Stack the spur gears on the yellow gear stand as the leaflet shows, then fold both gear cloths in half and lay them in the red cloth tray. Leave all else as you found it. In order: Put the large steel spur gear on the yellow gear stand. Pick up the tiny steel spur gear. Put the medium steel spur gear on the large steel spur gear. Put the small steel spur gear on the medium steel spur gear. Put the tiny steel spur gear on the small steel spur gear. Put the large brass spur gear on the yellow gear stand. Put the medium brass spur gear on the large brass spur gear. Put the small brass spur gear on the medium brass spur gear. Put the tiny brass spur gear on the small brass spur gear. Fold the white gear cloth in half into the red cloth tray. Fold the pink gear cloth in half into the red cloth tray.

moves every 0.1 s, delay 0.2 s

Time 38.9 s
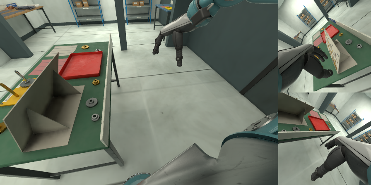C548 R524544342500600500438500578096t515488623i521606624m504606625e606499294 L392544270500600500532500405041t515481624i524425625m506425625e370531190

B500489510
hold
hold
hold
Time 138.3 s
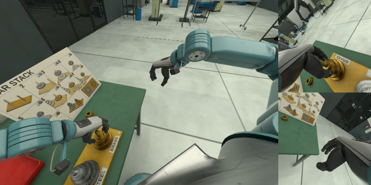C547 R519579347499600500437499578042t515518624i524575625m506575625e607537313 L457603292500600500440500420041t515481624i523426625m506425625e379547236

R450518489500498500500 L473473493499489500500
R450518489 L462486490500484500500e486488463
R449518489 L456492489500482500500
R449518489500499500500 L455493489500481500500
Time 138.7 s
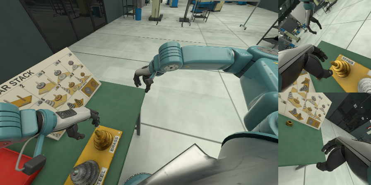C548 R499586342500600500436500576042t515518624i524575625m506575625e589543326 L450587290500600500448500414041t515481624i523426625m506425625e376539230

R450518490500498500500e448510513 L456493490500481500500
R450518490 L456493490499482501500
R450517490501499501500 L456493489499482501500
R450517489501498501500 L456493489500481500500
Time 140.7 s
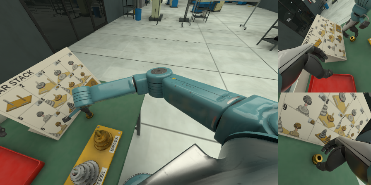C548 R428617328500600500431500572042t515518624i524575625m506575625e517560323 L391577275500600499532499405041t515481624i523426625m506425625e374535183

hold
Rt500502500i500497500m500497500
Rt500508500i500492500m500492500
Rt500511500i500488500m500488500
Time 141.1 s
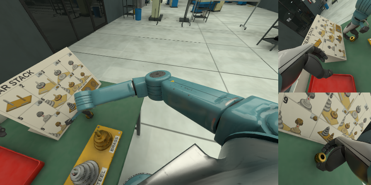C548 R427621328500600501431500572042t515518624i524575625m506575625e516562322 L391577275500600499532499405041t515481624i523426625m506425625e374535183

Rt500511500i499488500m500488500
Rt501502499i499500499m500500499
Rt502515495i498495497m500495496
Rt503529489i498488495m500488493
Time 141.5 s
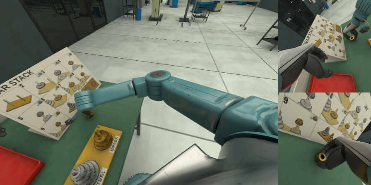C548 R427621328500600501431499572027t515524625i525566626m506567626e516562322 L391577275500600499532499405041t515481624i523426625m506425625e374535183

Rt504534487i498484495m500484493
Rt503532487m499483492
Rt504533487i497482494m499480492
hold
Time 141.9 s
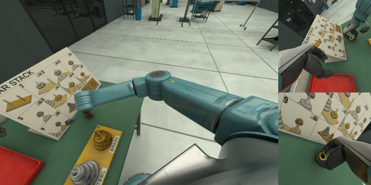C548 R427621328500600501431500572025t515527623i524567625m506568625e516562322 L391577275500600499532499405041t515481624i523426625m506425625e374535183

hold
hold
R500485500
R501470499
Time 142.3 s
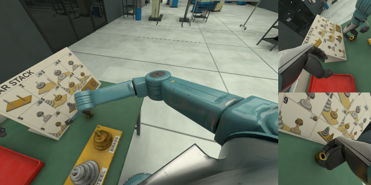C548 R427621328500600501431499572025t515527624i524566625m506568626e516562322 L391577275500600499532499405041t515481624i523426625m506425625e374535183

R507461492i497481494m500485493 L500500500
R514461483e509486509
R519464476
R522467473
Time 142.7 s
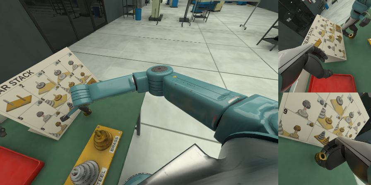C548 R429611326500600501431499572023t515527624i524567625m506565625e518557325 L391577275500600499532499405041t515481624i523426625m506425625e374535183

R524469471
R524469470
R525470469499501499500
R525471468
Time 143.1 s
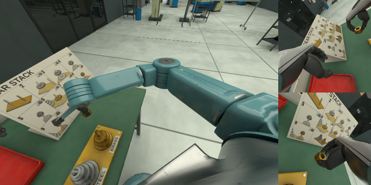C548 R438596315499600501431499572023t515527624i524566625m506564625e522552328 L391578275500600499532499405041t515481624i523426625m506425625e374535183

R526476467e499478503
R527483467e498469502
R524494471e498477501
R518503478t503533486e497487499
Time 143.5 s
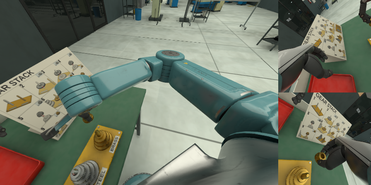C548 R449585301499600500431499572023t515527624i524566625m506564625e523545330 L391578275500600499532499405041t515481624i523426625m506425625e374535183

R510510488e497493499
R503512495e498496500
R500508499
hold
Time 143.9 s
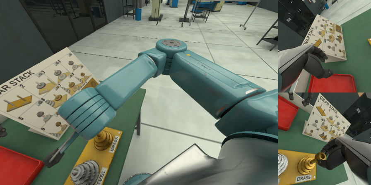C547 R456585292500600500431500573023t515527624i524566625m506565625e522538330 L391578275500600499532499405041t515481624i523426625m506425625e374535183

hold
hold
R500500500
R500501499
R500503499
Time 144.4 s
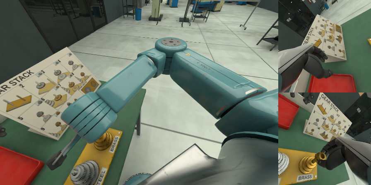C548 R457587292500600500431500572023t515527624i524567625m506565625e522537330 L391577275500600499532499405041t515481624i523426625m506425625e374535183

R500504499
R500505499
R500505500
R500505500t502533486i498481493
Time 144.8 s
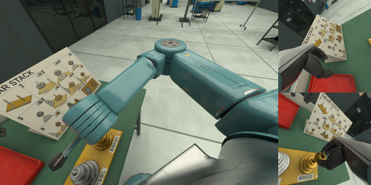C548 R457588292500600500431500573023t515527624i524567625m506565625e522538330 L391578275500600499532499405041t515481624i523426625m506425625e374535183

R500505500
R500505500
hold
hold
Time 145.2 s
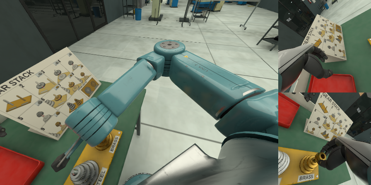C548 R456591292500600500431500573023t513528623i525566625m506565625e521539329 L391578275500600499532499405041t515481624i523426625m506425625e374535183

Rt506532487i496482494
hold
R501502498
R501510498
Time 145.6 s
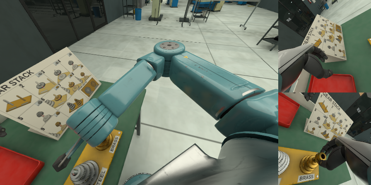C548 R457591292500600500431500573023t512528623i525566625m506566625e522540329 L391578275500600499532499405041t515481624i523426625m506425625e374535183

R501518498
R501518497499499500500t507532487i497481493
R501514497
R501508497
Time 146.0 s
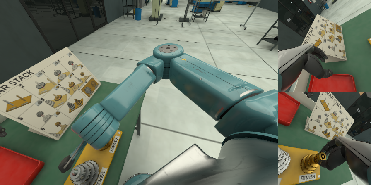C548 R457596292500600500431500573023t512528623i525566625m506566625e522542329 L391578275500600499532499405041t515481624i523426625m506425625e374535183

Rt505525491i497486495m500488495
R500501497t501509498i499495499m500496499
Rt500499500i500501500m500501500
Rt500499500i500501500m500501500
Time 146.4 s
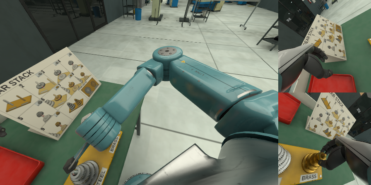C548 R457599292500600500431500572023t513528624i525566625m506566625e522544329 L391578275500600499532499405041t515481624i523426625m506425625e374535183

Rt500498500i500501500m500501500
Rt500498500i500501500m500501500
Rt501494500i500505500m500504500
Rt502493501i499508500m500507500
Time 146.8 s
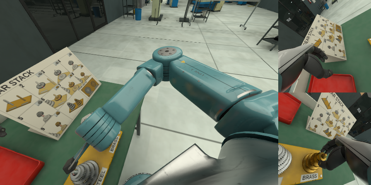C548 R457599291500600500431500572028t513526624i525569626m506569625e522544329 L391578275500600499532499405041t515481624i523426625m506425625e374535183

Ri499505500m500508500
Ri499501500m500504500
Rm500499500
hold
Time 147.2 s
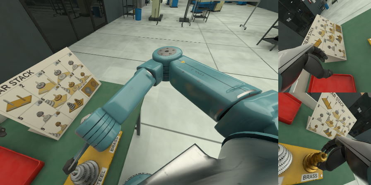C548 R457599291500600499431500572042t514519624i525576626m506577625e522544329 L391578275500600499532499405041t515481624i523426625m506425625e374535183

hold
R500482500
R500465500
R500462500501500500500
R500468500
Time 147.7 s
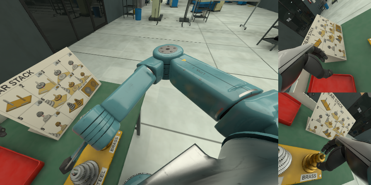C548 R457596291500600499431500572041t514518625i524575626m506575625e522543329 L391578275500600499532499405041t515481624i523426625m506425625e374535183

R500481500
hold
hold
hold
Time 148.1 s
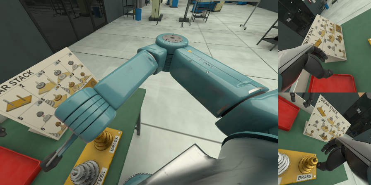C547 R457583291500600500431500572041t514518625i524575626m506575625e521535330 L391578275500600499532499405041t515481624i523426625m506425625e374535183

B498501503
B494504510
B487509521
B479513532
B473517542
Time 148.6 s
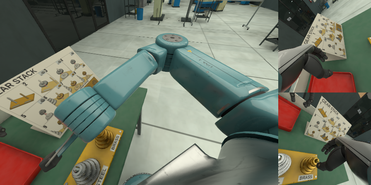C548 R457583291500600500431500572041t514518625i524575626m506575625e522535330 L391577275500600499532499405041t515481624i523426625m506425625e373535185

B467520551
B462523559
B458525566
B454527571
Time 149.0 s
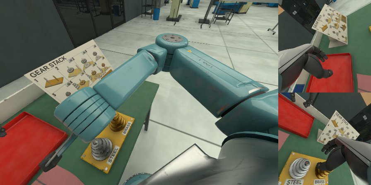C548 R457583291500600500431500572041t514518625i524575626m506575625e524535331 L391578275500600499532499405041t515481624i523426625m506425625e373535188

B452528574
B451529576
B450529576
B451528575
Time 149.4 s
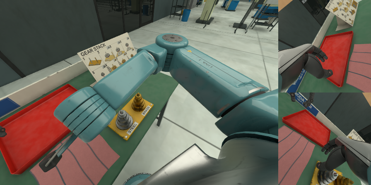C548 R457583291500600500431500572041t514518625i524575626m506575625e525535332 L391578275500600500532500405041t515481624i523426625m506425625e373535190

B453527572
B456525568
B461523562
B466521554
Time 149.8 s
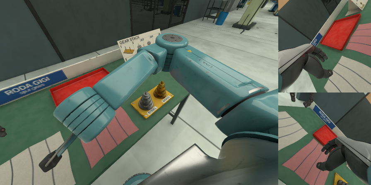C547 R457583291500600500431500572041t514518625i524575626m506575625e525535332 L391578275500600500532500405041t515481624i523426625m506425625e373535190

B471518545
B477515536
B484511526
B491506516
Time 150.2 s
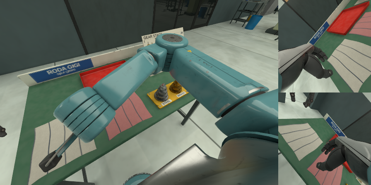C547 R457583291500600500431500572041t514518625i524575626m506575625e523535331 L391578275500600500532500405041t515481624i523426625m506425625e374535187

hold
hold
hold
hold
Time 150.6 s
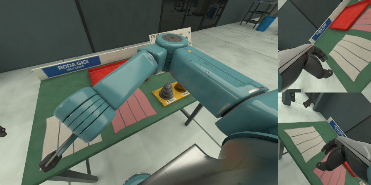C547 R457583291500600500431500572041t514518625i524575626m506575625e521535329 L391578275500600500532500405041t515481624i523426625m506425625e374535183

hold
hold
hold
Li500499500
Lt500505501i499493501m500506497
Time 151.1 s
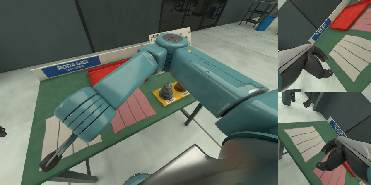C548 R457583291500600500431500572041t514518625i524575626m506575625e521535329 L391577275500600499532499405041t515481624i523426625m506425625e374535183

Lt500515502i497483502m499518485
Lt500524500i495478500m499529466
Lt500524497i494479497m500523460
Lt501516497i495486497m501511471
Lt500508498m501502484
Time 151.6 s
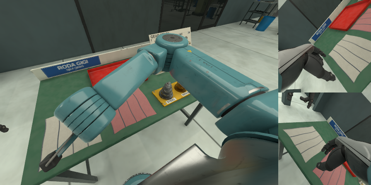C548 R457583291500600500431500572041t514518625i524575626m506575625e521535330 L391578275500600499532499405057t515500626i519405627m505452599e374535183

Lm500500492
Lt500501500m500500496
hold
hold
